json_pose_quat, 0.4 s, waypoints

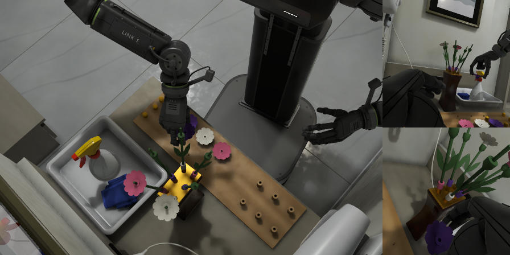R 397 -67 955, 1 13 -99, 95 31 5, 48, tips 14 10 105, 18 71 105, 3 70 106, -8 34 55, -18 33 50. L 196 200 925, 15 -87 -47, -91 6 -40, 81, tips 13 11 103, 17 -89 104, 3 -90 106, -11 -90 102, -24 -88 86. Base. Camera 687 201 1912, -29 -25 -92, -52 85 -6
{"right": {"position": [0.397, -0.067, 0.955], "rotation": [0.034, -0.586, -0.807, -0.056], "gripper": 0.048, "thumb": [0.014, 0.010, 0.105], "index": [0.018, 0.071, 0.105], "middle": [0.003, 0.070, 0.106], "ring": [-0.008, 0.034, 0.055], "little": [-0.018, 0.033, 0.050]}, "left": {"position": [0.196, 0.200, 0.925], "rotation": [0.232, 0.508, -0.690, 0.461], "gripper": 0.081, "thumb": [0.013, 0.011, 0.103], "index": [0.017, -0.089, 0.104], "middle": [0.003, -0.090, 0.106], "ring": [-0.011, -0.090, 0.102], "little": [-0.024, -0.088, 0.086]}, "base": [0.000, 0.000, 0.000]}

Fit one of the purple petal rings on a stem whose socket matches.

{"right": {"position": [0.466, -0.101, 1.114], "rotation": [0.075, -0.624, -0.769, -0.120], "gripper": 0.034, "thumb": [0.014, 0.012, 0.105], "index": [0.018, 0.069, 0.105], "middle": [0.003, 0.069, 0.106], "little": [-0.018, 0.033, 0.051]}}
